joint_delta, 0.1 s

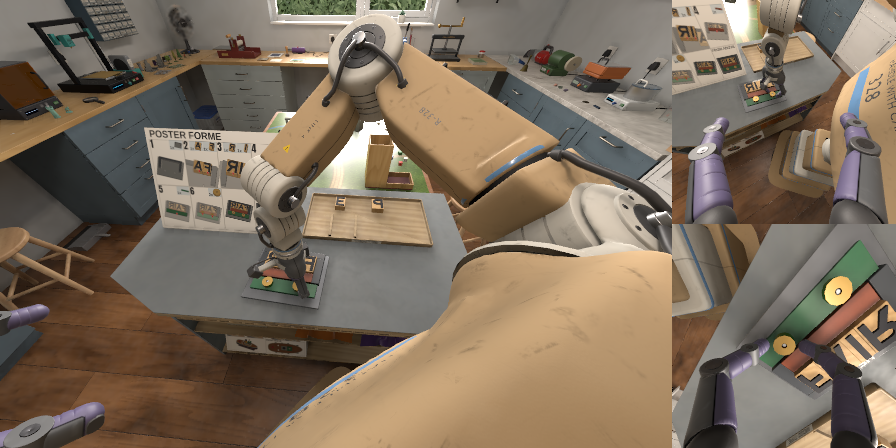R joints 110 12 -130 110 -51 6 -164, 344 -164 37, 0 0 -100, 98 -21 0, 34, tips 0 -25 145, 0 25 147. L joints 96 52 -45 144 -64 23 -134, 262 88 346, 13 -77 -63, -95 -28 16, 126, tips 0 75 146, 0 -74 147. Torso joints 516. Base. Head -42 47. Camera 80 -52 546, 51 -46 -73, -67 -74 0

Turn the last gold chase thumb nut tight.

R499506501505501493509491t500504501i500495500 B500500500
